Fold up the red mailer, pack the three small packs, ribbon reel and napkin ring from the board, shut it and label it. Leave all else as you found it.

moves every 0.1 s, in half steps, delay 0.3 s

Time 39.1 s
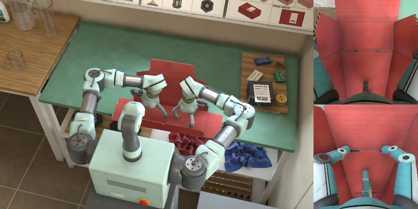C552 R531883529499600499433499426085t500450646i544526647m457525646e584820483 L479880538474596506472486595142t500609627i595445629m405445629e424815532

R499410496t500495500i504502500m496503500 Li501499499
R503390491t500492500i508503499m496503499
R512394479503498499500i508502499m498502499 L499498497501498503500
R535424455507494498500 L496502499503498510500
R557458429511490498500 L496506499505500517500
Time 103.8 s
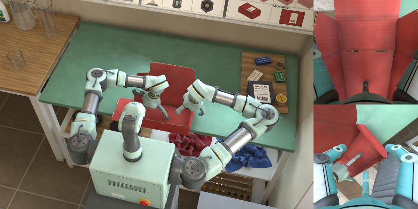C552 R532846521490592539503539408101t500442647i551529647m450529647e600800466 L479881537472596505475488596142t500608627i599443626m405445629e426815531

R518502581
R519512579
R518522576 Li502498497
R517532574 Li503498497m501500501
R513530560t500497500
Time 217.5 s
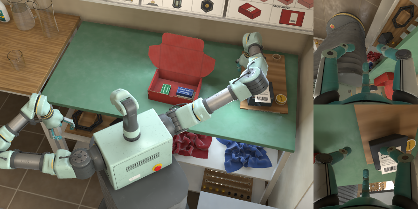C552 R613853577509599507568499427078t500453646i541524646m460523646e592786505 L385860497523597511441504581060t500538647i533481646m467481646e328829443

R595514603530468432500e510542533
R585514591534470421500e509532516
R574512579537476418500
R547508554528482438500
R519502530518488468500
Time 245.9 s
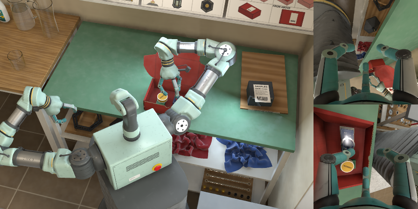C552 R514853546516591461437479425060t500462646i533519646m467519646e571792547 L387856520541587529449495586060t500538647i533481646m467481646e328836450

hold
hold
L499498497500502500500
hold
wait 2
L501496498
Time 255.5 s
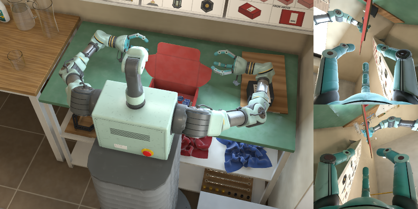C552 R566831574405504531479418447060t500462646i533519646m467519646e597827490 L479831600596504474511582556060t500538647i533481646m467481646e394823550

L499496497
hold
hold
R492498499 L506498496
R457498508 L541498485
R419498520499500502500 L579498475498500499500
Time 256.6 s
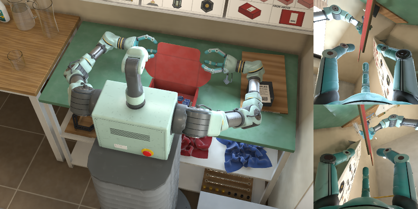C552 R551831579405504531480417447060t500462646i533519646m467519646e591833491 L494831596596504474512583555060t500538647i533481646m467481646e401827551

R490492505550498484500 L511490500550502486500
R498490499555498481500 L501488498556500486500
R497488490555498481500 L496490492556500486500
R495486479553502481500 L492488480558498486500
R490484469553502481500 L490486469557498488500
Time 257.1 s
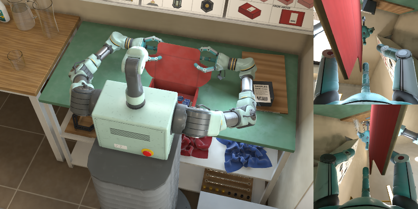C552 R546830581405504531473440425060t500462646i533519646m467519646e588834493 L500830595596504474519560578060t500538647i533481646m467481646e404828551

R488484462554504479500 L488484462557498488500
R488486462554504479500i500499500m501501501 L488486462557496488500
R489490464554504479500i500498500e498526463 L489490464557496488500i500503500
R490494467554506479500i500497500 L490494467557494488500i500504500m502498500
R489498471554508479500i500496500 L492498470557492488500i500506500
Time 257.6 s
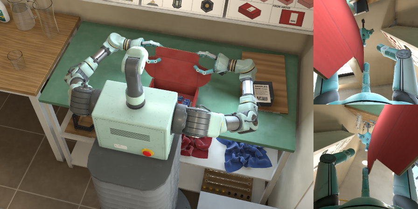C552 R544827575407506535465482408061t500462646i533521647m466518646e590838486 L498827589597506478521518596061t500538647i533478646m466482646e397831547

R490502473554510479500i500495500m502503500 L493504472558490486500m503497500
R492508474554510479500i501495500 L492510474557490488500i501507500m503496500
R494516475552510478500i502495500 L491516476555490488500i503506500
R495524479547508480500i503495500m502503500 L493526478550490490500i504506500m504496500
R493532483539508486500 L493534483541492491500i505505500
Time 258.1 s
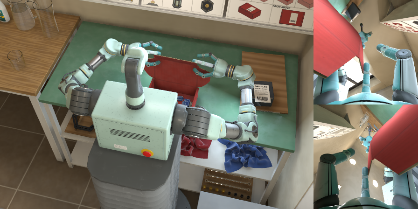C552 R542827568410504543460528413060t500462646i531520647m466518647e589844476 L496827583599504486515472595059t500538647i530479646m466483646e391837539

R494542487524504491500i504497500m503504500 L496542488525496494500m503497501
R496546494511502498500 L498546495i506503501
R498534499 L501536498i506502501m503496500
R499514502499500502500i503500500m503505499 L502516501i506501501m503496500
R501480504496500501500i503501500 L503480503495500502500i505500501
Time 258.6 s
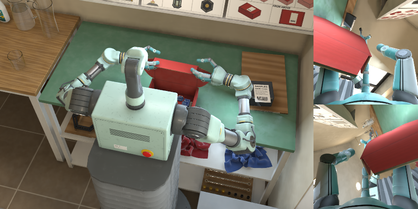C552 R542834565412501548460553425059t500462646i532517646m467518647e586850469 L494834579600501491508447584058t500538647i531484646m467482647e390844532

R502454507489500500500e509484522 L503454510490500505500
R504450514479498505500i501501500 L505448515481502506500i503499500
R506464519469496510500i499502500m502501500 L506464519470504508500m502499499
R507480523463494515500i498502500m501500500 L507478522461506508500i500500499m501500499
R509484522461494514500m501499500 L505484523461506510500i499500499m500501499
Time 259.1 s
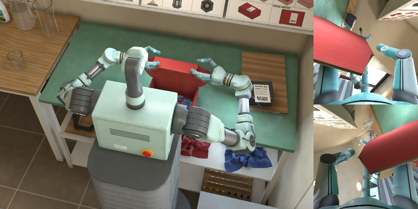C552 R542830567412503548459548422061t500462646i535517646m468522646e587848471 L495830581600503491509452587062t500538647i536482647m469478647e390841535

R519486511461492503500m500499500 L491488520466508520500i497499500e508462537
R530488498460488488500m500498500 L473488518474510531500m498502500
R543490487462486474500m499498500 L455488514483514543500i497499500
R550490479463484466500 L445490511489516549500
R553490476465484460500 L442492509490516552500
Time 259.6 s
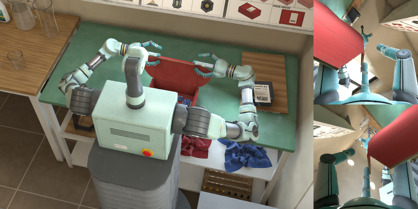C552 R546828571409512540463520409060t500462646i533519646m468521646e593840479 L494828586598512484519480596060t500538647i535482647m469479646e391833543

R552492478465482460500t500504500i497498500m503498500 L444492510492518552500t500496500i496502500m503502500
R544494488471476460500t500505500i496498500m504497500 L455494514497524550500t500495500i496502500m504503500
R534496499478470460500i496498500 L470496519503530546500t500495500i496502500
R521498514487462464500t500505500i496498500m504497500 L492498523510538537500t500495500i496502500m504502500
R507500523493458466500t500501500i499499500m501500500 L507500523514542532500t500496499i495503499m504502499
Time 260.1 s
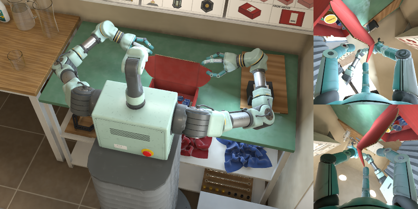C552 R557828566413546519479502402055t500465646i531518646m470518646e604818486 L482827589583547469536498593055t500535647i531482647m469482646e388811553

R498500529499454468500t500509497i489493496m511494496 L517500523515546529500t500486495i482511493m517510493
R496500530499454468500t500501500i498499500m501499500 L517500523516546527500t500496499i495503499m505503499
R496500530500454468500t500509498i489494497m511494497 L520500522516546527500t500488496i485508494m514509494
R495500528500456468500t500497502i503502502m497501502 L518502521517544525500t500507503i509495504m492495504
R494500523501460473500m497502501 L516500516515540522500i508495503
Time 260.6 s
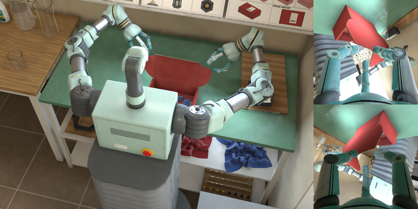C552 R560829571428568489512497401038t500472645i523513645m477513644e598798506 L482829594554569452564503576027t500523644i518490643m482489643e409792565

R496500518500468477500m494503502 L511500512512534519500
R497500516498472480500 L507498505510524514500e664488473
R497498509499478485500 L507494498508514507500e638504470
Lm499500500
R495498496501496496500 L498496489
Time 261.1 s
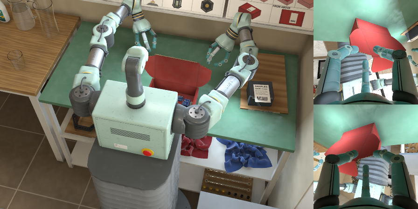C552 R561830576449581470539491408044t500470647i526515646m474515646e583783523 L485830600526580447583509555043t500530646i525485646m474485646e443780565

hold
hold
hold
hold
R491504490 L491510484499502502500e450500514
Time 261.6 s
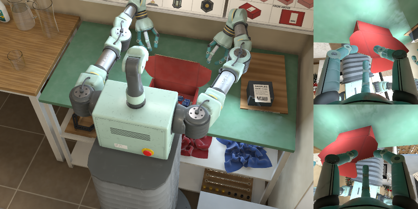C552 R561830578454583468544490411044t500470647i526515646m474515646e578781526 L486830600524582448584509553044t500530647i526485646m474485647e453781562

R486508487 L493512478502500501500e403494528
R483512483503500499500 L494510475
R483512483 L497506473503498497500
R483514483503500499500 L497512473503498497500
R486514485 L498514474
R484518486502498501500 L500516477
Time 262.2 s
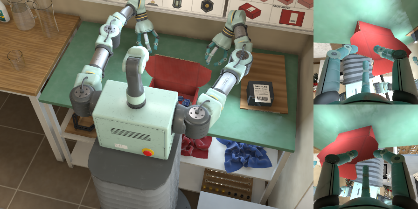C552 R559832576454583468544490411044t500470647i526515646m474515646e582784523 L485832598524582449584509553044t500530647i526485646m474485647e436780566

R480524485 L505526474
R477534481 L507534473
R475538481 L509540469
R479534482499506497500 L507534475501494503500
R487520489492518493500 L502522484496482511500
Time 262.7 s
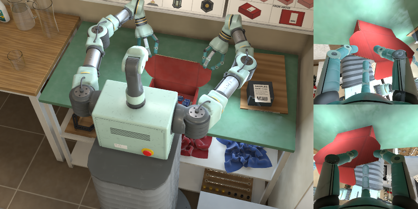C552 R556837574455583469545491411044t500470647i526515646m474515646e585789520 L486837594525583450584507554044t500530647i526485646m474485647e428785566

R498508493485532488500 L496508494493470519500
R503500497479538486500 L494502498490464522500
R504502495479540486500e492514504 L492502497491460520500
R502502494482540490500 L493500495492458516500
R501504490489542494500 L490502492494458511500
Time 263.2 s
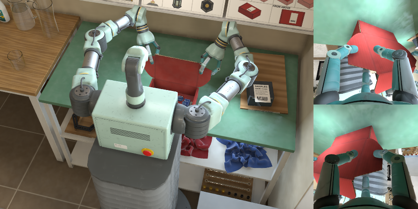C552 R553843572455584470532484407044t500470647i526515646m474515646e587794518 L487843591525583451576515563044t500530647i526485646m474485647e426788566

R500502487498544499500 L489502488497456503500i501499500
R500504483501546503500 L488504485499454497500
R500504481505546504500 L489504483502454494500
R500502481505546504500 L491502484502454494500m501501500
R498502482503548503500i500503501m501497500 L493502485500452494500i501497501
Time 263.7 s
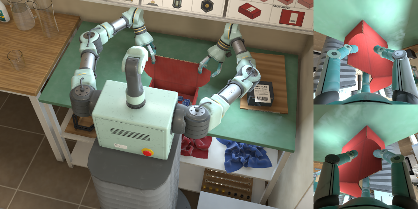C552 R554844571450584478499474404045t500470647i526514646m473517647e592801512 L486844590533584456549525583045t500530647i526486646m473484647e414793565

R495502483501548504500m502496500 L493502485498452495500i501496501
R495504485501548504500i501504501 L495502485497452497500m502503500
R493502485501546503500i501505501m503495499e508552454 L495502483499454497500i500495501
R492502487504546501500m503494499 L497502484503454497500m502504499
R490502486507546498500i500506501 L498502482509454499500i500495501m502504499
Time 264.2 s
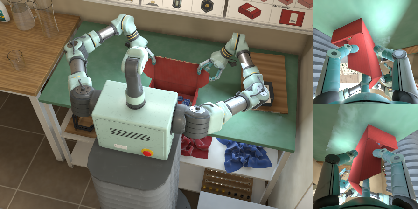C552 R554845568444583500465476410046t500470647i526513647m472518647e599813498 L484844588550582472516523596046t500530647i527487646m473483647e398802560

R489502488511546493500i500505500m503493498 L500500483513454500500i500495501
R489500488513546492500i500505500 L502498484515456499500
R489500490514544490500m504493498 L503498484517456500500i501495501m503503499
R486500491513544492500i500505501 L506500483515456499500
R482502492510546495500m504493499 L513498481511454500500i501495501m504503499e501512496
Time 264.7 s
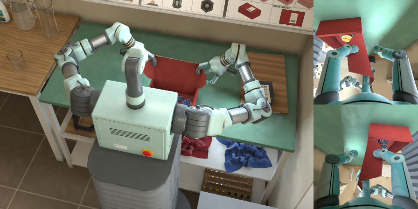C552 R552845565449583524434481427046t500470647i526515647m472517647e601823487 L484845585556583496481517597045t500530647i526486646m472485647e388807555

R475500493510534497500t500493500i507508501m498497499 L519498481510464497500t500507500i507492501m497499499e508510501
R466496501516506497500t500488500i512511500m491501499 L529492483515494493500t500512500i513488500m491494499e510508501
R464490506525476496500i514512499m489503499 L532490486521524488500i513488500m489493500
R467490510527458501500i512511499m488505500 L530488492522542485500i511489499m490493500
R472490507522452503500m491505500 L524490491518548485500i507492499m495497501
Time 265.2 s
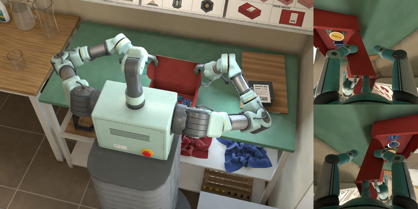C552 R549845564464582546414491449049t500466647i529517647m473514646e600829482 L486845582554581523452508587048t500533647i529483647m474486646e387810553

R475490504513450498500m494504501 L520490490513550494500i503494499m499499500
R475486500509450493500i500503500m498503501 L520488486510550501500i500496500
R474484491506448494500i497501501m501502501 L518482479508552503500i497499500m501500500
R476484485505456498500i494499501m503501501 L512482477506544500500i494501500
R483488488504472499500i492498500m503500500 L507488481503528497500i492502500
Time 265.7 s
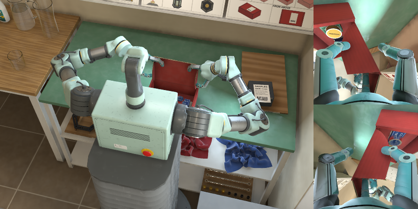C552 R542843566450575544436502423076t500458647i544526646m460520646e599828484 L493843580566574513484497599075t500542647i544473646m463479646e387810554

R492492493i490497500 L501492490i491503500
Ri490496500 L499496496i491504500
Ri490496500 Li491504500
Ri491496499 Li491504500
Ri491497499 Lt500499500i496502500m501501500
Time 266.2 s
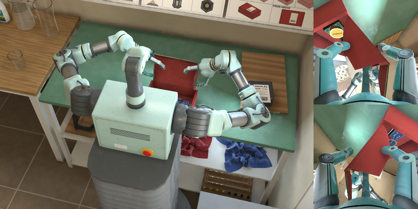C552 R538841564442575533457506410073t500458647i542525647m463521647e600825486 L495841576568573499509493599072t500542647i541475646m464479646e389808555

Lt500493499i493505499m508505499
Ri493498499 Li495504499
Lt500492499i493505499m508505499
Ri495497499 Lt500493499i491506498m507504498
Ri496497499 Li493504498m504502499
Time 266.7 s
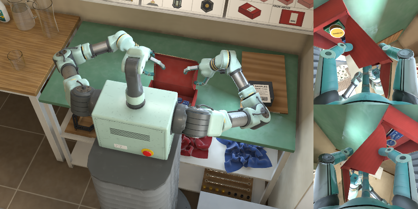C552 R538841564442575533457506410068t500458647i535522647m463521647e600825486 L495841577568573499509494599064t500540646i536478647m467481646e389808555

R498496493504498501500i497497500 L498496493505502498500t500497500i496502499m501500500
R497494480520494505500e500526468 L491494482515506486500i498501500m499499501
R495492466535490508500i498499500 L485494471526512475500i499500500m498499501
R494492458545488510500 L479494463533514467500t500499500i500500501m498499501
R492494455547486510500 L477494462533516465500m498499501
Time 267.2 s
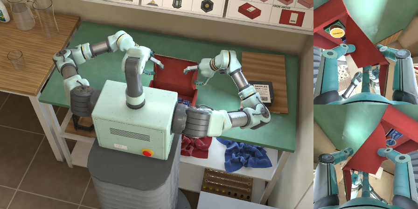C552 R538841564442574533457507410067t500458647i534520646m463521647e600826484 L495840576569573499510492599052t500535646i531481645m474485645e387809554

R494502458545484510500i499500500 L479500463533518467500t500499500i501501501m498499501
R495508460545482510500 L481508464533520467500
R494514462544478507500 L483514464534522470500i501502500
R494516462544476507500i500500499 L483518464534524470500m499499500
R494518462543476504500 L483518464533526471500
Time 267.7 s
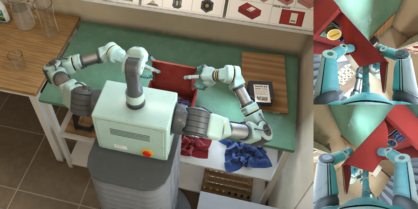C552 R537840555433555549466535413067t500458647i534520646m463521647e600836464 L491839569584553505516465592055t500536647i532479647m472484646e374818542

R494522462541474504500t500501500 L483522464533526473500
R494526462540472501500 L482526466534528476500
R494528464540468501500t500501499i500500501e478524473 L483530469533532478500
R495530466538466501500 L485532469533534480500
R496534469537466498500 L485532469533534480500i501501500
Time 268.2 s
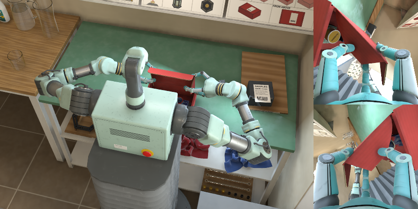C552 R536844547421535550480562424069t500457647i536521646m463521647e597842450 L487844561595533499522438576057t500537647i533480646m471483646e367825531

R498536470536466494500t500501500 L486534472534534482500i500501500
R497538471537464492500 L488536475535536485500
R498538474536464489500t500502500 L488538479536536487500
R498536480531468490500 L490536482533532490500
R498522487520480492500 L493522489521520495500
